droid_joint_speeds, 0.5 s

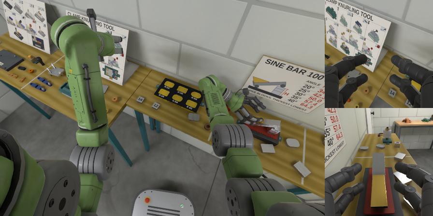R joints -7 21 39 19 -8 -149 -100, 513 -358 112, -33 -91 -25, -94 34 0, 51, tips 19 -34 147, 18 33 147, -18 33 146, -18 -33 146. L joints 7 -21 84 84 36 -118 132, 574 276 350, 76 16 -63, 21 -98 0, 37, tips 18 26 147, 18 -27 146, -18 -26 147, -18 27 147. Torso joints 770. Base. Camera 103 10 723, 53 7 -84, 14 -99 0

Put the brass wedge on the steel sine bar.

[0.11, -0.84, 0.80, 0.54, -0.15, -0.10, -0.47, 0.54, 0.000, 0.000, 0.000, 0.000, 0.000, 0.000, 0.000, 0.000, 0.000, 0.000, 0.000, 0.000, 0.00, 0.01, 0.00, -0.01, 0.00, 0.00, 0.00, 0.71, 0.000, 0.000, 0.000, 0.000, 0.000, 0.000, 0.000, 0.000, 0.000, 0.000, 0.000, 0.000, 0.000, 0.000, 0.000, 0.000]
